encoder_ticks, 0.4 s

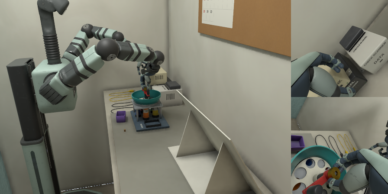R joints 129 15 43 78 7 -64 -97, 502 -27 189, 1 0 -100, -37 93 0, 20, tips 13 24 104, 20 57 105, 5 56 104, -8 34 53. L joints 147 43 40 107 51 -4 -31, 540 260 196, 1 0 -100, -100 1 -1, 45, tips 12 -10 105, 20 -68 105, 6 -68 105, -9 -34 55. Torso joints 711. Base. Camera 288 -1310 620, 15 93 -35, 98 -18 -5
3513,2215,2533,2937,2128,1321,943,20,13,24,104,20,57,105,5,56,104,-8,34,53,3718,2533,2500,3267,2627,2008,1695,45,12,-10,105,20,-68,105,6,-68,105,-9,-34,55,711,0,0,2048

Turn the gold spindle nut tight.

3571,2297,2572,3110,2221,1602,1183,4,14,35,101,19,49,103,5,51,103,-8,34,51,3718,2533,2500,3266,2627,2008,1694,45,12,-11,105,20,-68,105,6,-68,105,-9,-34,55,711,0,0,2048
